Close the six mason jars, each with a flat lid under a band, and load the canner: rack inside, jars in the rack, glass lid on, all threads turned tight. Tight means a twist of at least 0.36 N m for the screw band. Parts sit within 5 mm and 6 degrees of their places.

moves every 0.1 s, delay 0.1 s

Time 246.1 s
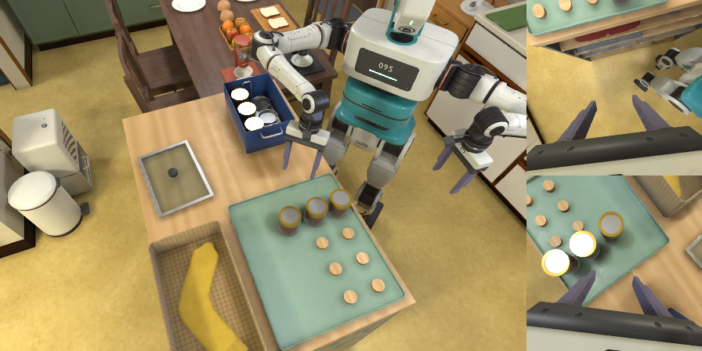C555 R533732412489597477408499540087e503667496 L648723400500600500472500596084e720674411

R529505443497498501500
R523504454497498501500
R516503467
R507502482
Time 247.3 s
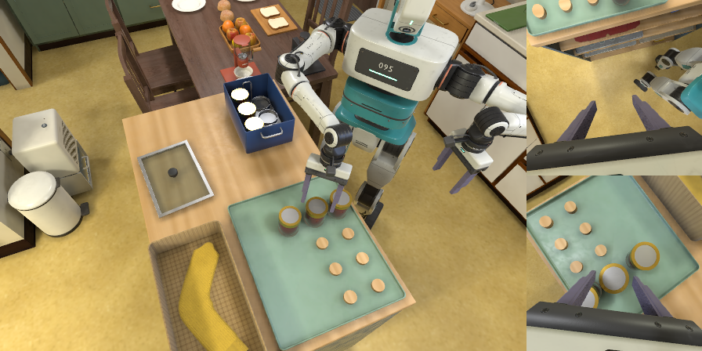C555 R546740387489596473408500538087e523672474 L648723400500600500472500596084e720674411

R500514500
R500505500500500500478
R500501500
hold
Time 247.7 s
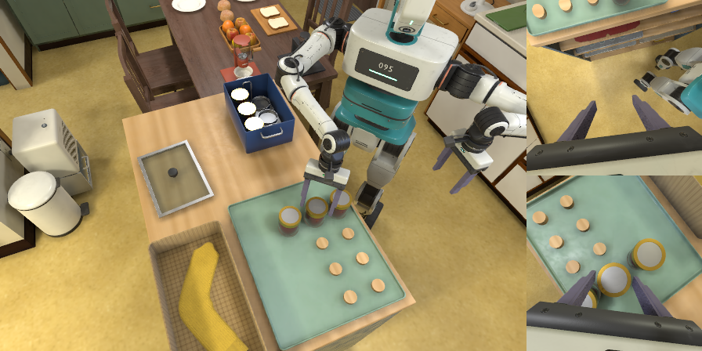C555 R546745387489596473408500539087e523676474 L648723400500600500472500596084e720674411

hold
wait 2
R500498500
R500487500
R500472500
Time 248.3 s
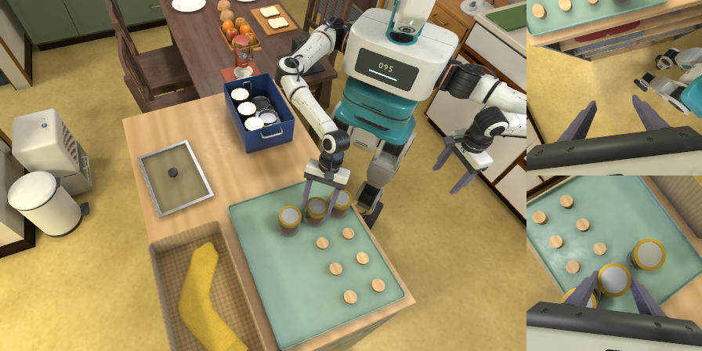C555 R546745387489596473408500539073e523676474 L648723400500600500472500596084e720674411

R500454500
R500443502499499501500
R498443509499496501500
R494451519500493500500
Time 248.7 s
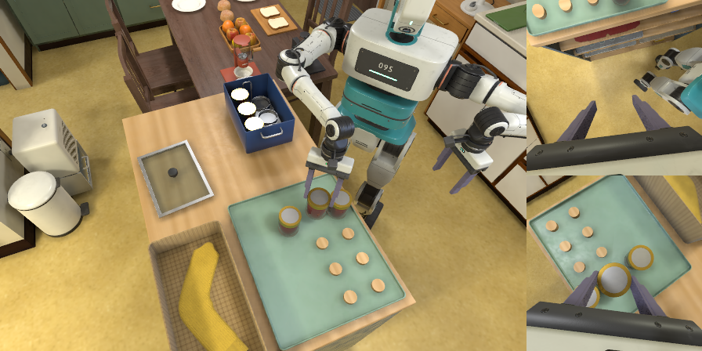C555 R546728387489596473407500538073e524667475 L648723400500600500472500596084e720674411

R489464533500488500500
R486476545500484500500e463489539
R484488554500480499500e458498548
R482495558501478499500e460504553
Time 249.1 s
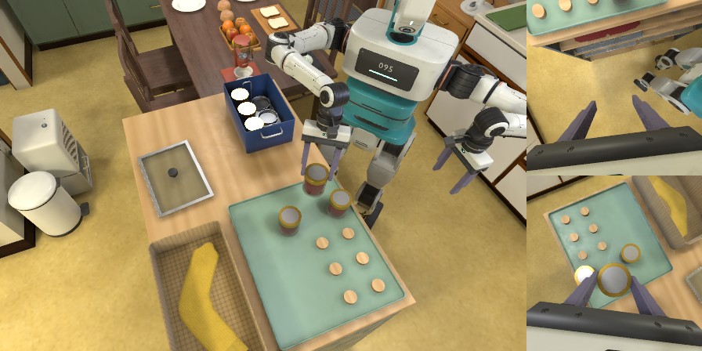C555 R542712401493595471402500521073e513660487 L648723400500600501472499596084e720674411

R482499560501478500500
R482500560501478500500
R482500561501477500500
R482500561501477500500
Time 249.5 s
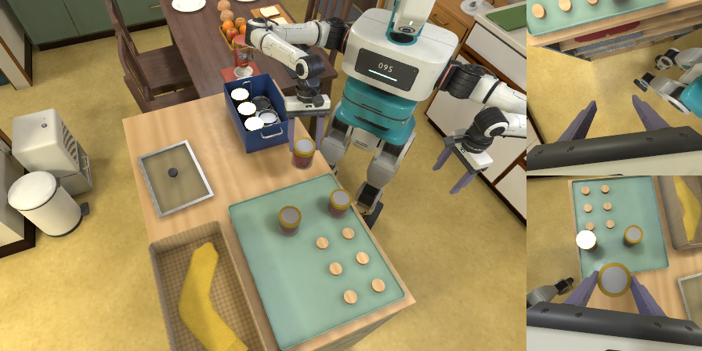C555 R534711426503595470401500488073e497663511 L648723400500600501472499596084e720674412

R482500560501477500500
R482500560501478500500
R482500560501478500500
R482500561501477500500
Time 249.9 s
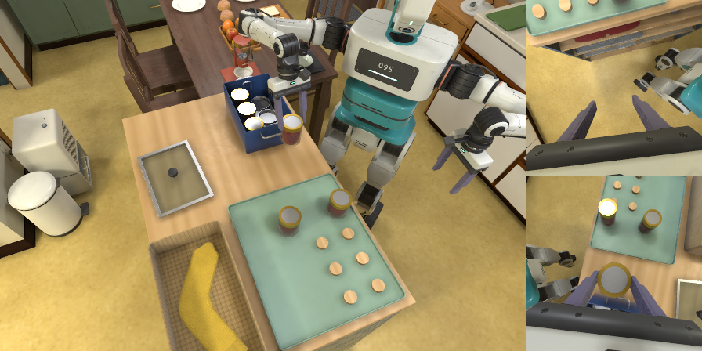C555 R526711453513595473410499455073e491669537 L648723400500600501472499596084e720674412

R483500560501477500500
R483500556501479500500
R486500545501483499500
R490500533501488499500
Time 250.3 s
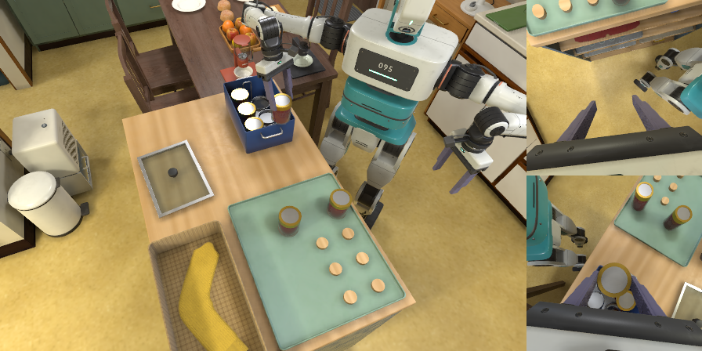C555 R518711478520596479430499429073e495675561 L648723400500600501472499596084e720674411

R495499517500493500500
R499499505
hold
hold
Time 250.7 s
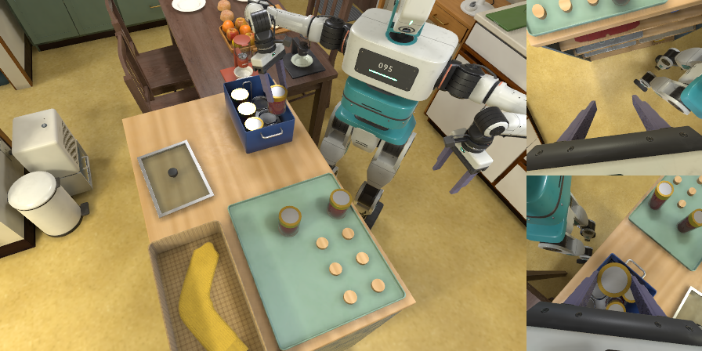C555 R516711487523596482439499421073e497677569 L648723400500600500472500596084e720674411

hold
R500506500
R500514500
R500522501
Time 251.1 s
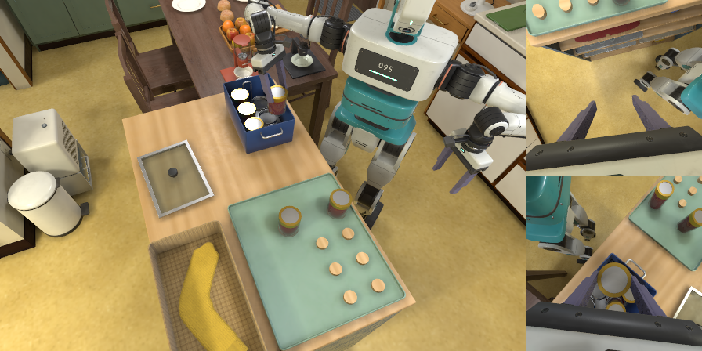C555 R516712487523596482439500421073e497677569 L648723400500600500472500596084e720674411

R500530501
R500543500
R500551500
R500544501
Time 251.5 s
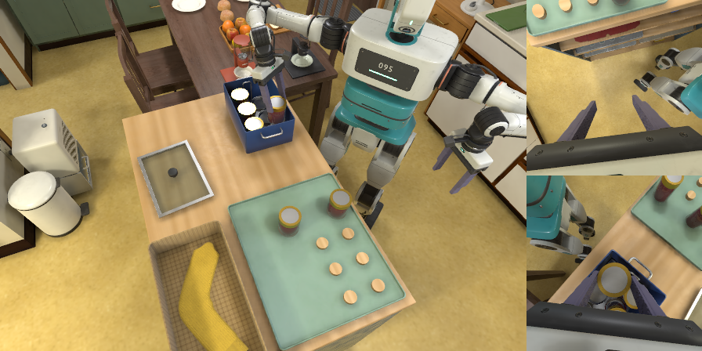C555 R516727487523596482439499421073e499679573 L648723400500600500472500596084e720674411

R500530501
R500520500
R500514500
R500507500
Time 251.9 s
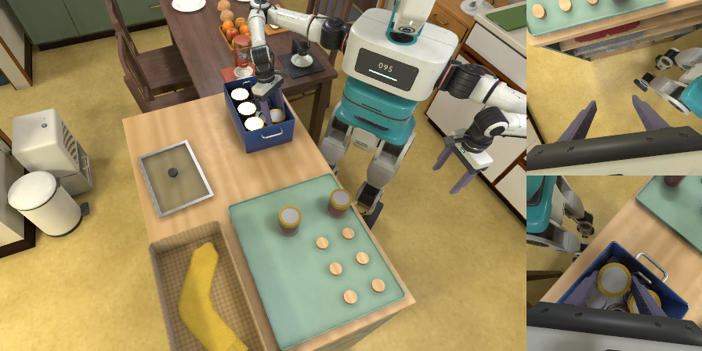C555 R516742487523596482439500421073e500680575 L648723400500600500472500596084e720674411

R500503500500500500510
R500501500500500500505
hold
hold
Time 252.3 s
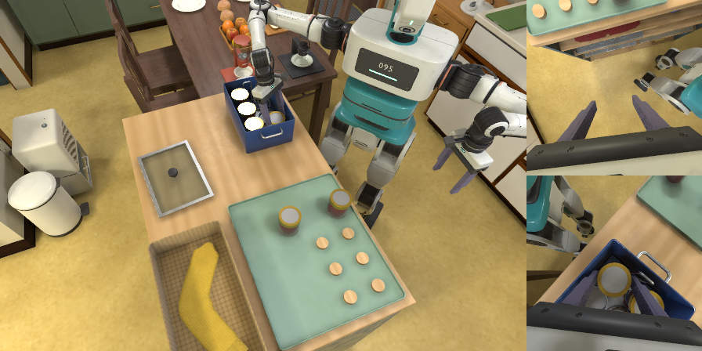C555 R516744487523596482439500421084e500681574 L648723400500600500472500596084e720674411

hold
hold
R500498500
R500487500
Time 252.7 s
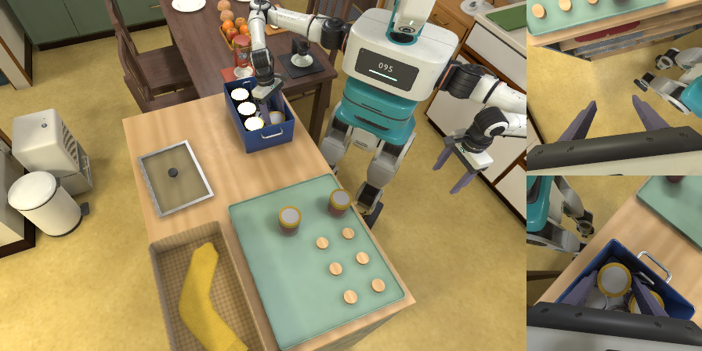C555 R516745487523596482439500421078e500681575 L648723400500600500472500596084e720674411

R500475500
R501467500
R501465497500501500500
R501474484500504500500
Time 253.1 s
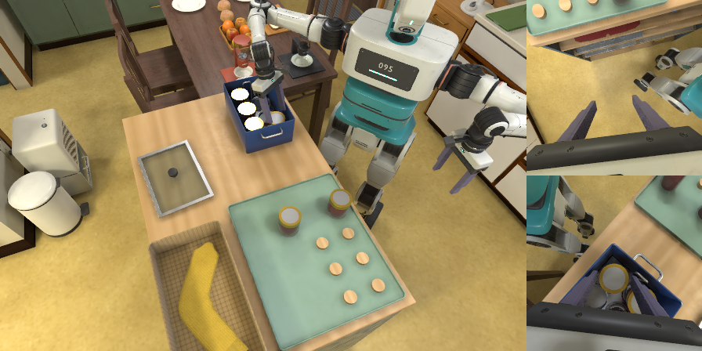C555 R516735487523596482439500421078e500680574 L648723400500600500472500596084e720674411

R502487468500508499500e487494471 Le500500501
R503496453499511498500
R503500443498514498508
R505504440498516498500
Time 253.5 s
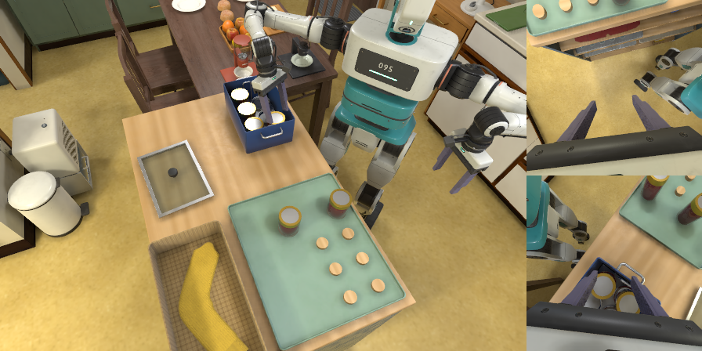C555 R517728474522595479431500428078e495678562 L648723400500600500472500596084e720674411

R505504438498516499500
R505504438497516499500
R504505438497516499500
R504505438497516499500e503497450
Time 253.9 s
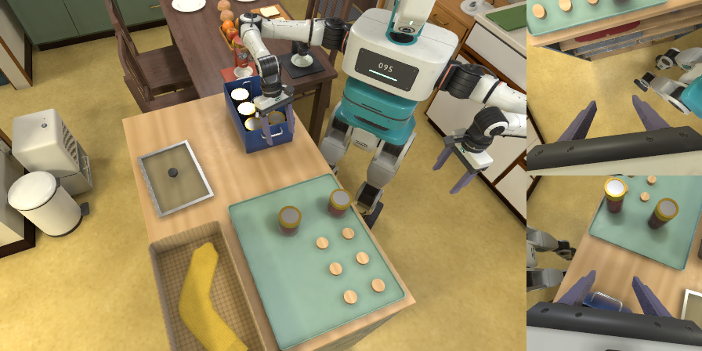C555 R519729448519594472416501446086e491677539 L648723400500600500472500596084e720674411

R504505437497516500500e507495449
R504504437497516500500
R504504438496516500500
R504505438496516500500
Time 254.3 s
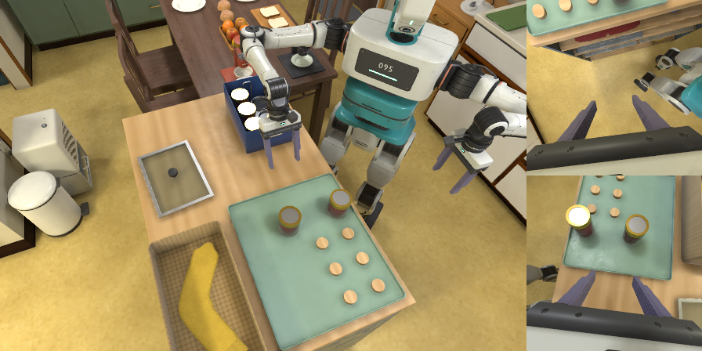C555 R520731421512593466405501468086e494675516 L648723400500600500472500596084e720674411

R504505438497516500500
R504505438497515500500
R504505442496515500500
R503504453497513501500
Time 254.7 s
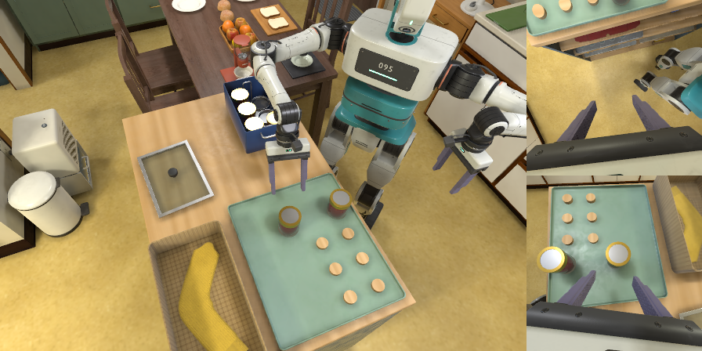C555 R522732393504592461400501490086e504676493 L648723400500600500472500596084e720674411

R502503467497509501500
R500502482
hold
hold
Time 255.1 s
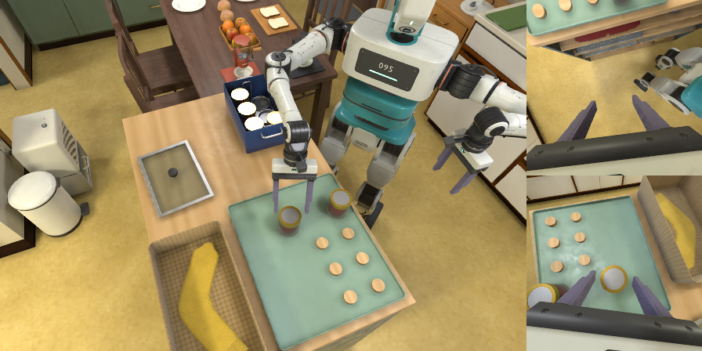C555 R524734379498591458400500504086e514676481 L648723400500600500472500596084e720674411

R499500500500501500500
hold
R500500500500500500500
R500502500
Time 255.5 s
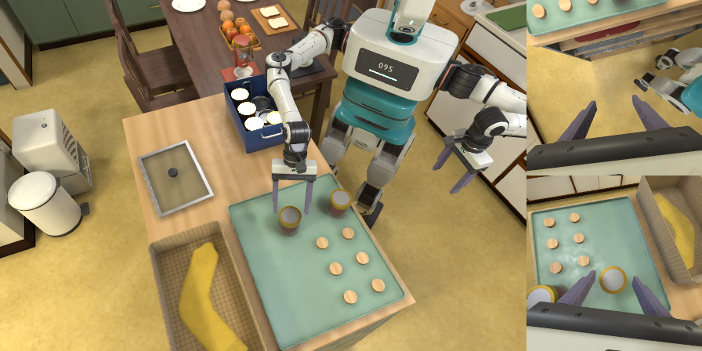C555 R523734378498591458400500505086e514676481 L648723400500600500472500596084e720674411

R500512500
R500523500
R500526500
R500522500
